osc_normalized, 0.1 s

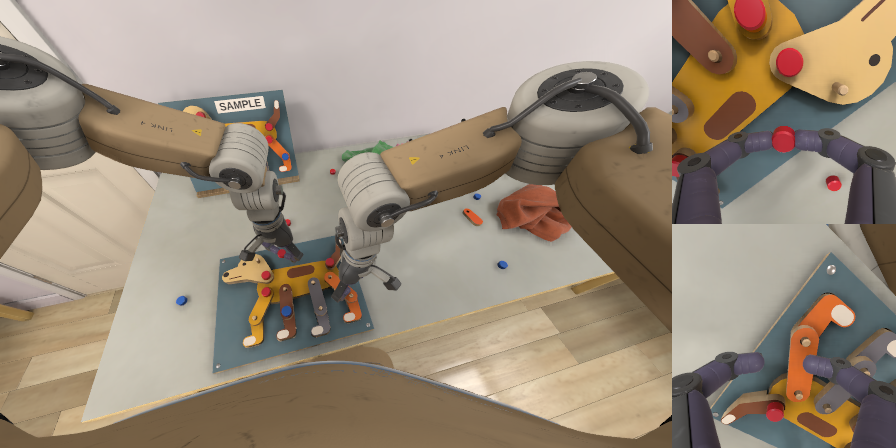R 296 -40 47, 0 1 -100, -75 66 0, 33, tips 0 -25 130, 0 24 130. L 373 138 44, 1 0 -100, 45 89 1, 14, tips 0 15 128, 0 -16 129. Base. Head 0 53. Camera 98 2 553, 59 0 -80, 0 -100 0

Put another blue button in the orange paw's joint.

[0.029, -0.159, -0.002, 0.000, 0.000, 0.000, 0.48, 0.000, 0.000, 0.000, 0.000, 0.000, 0.000, -0.121, -0.027, 0.017, -0.002, -0.002, -0.144, 1.00, 0.000, 0.000, 0.000, 0.000, 0.000, 0.000, 0.000, 0.000, 0.000, 0.000, 0.000]
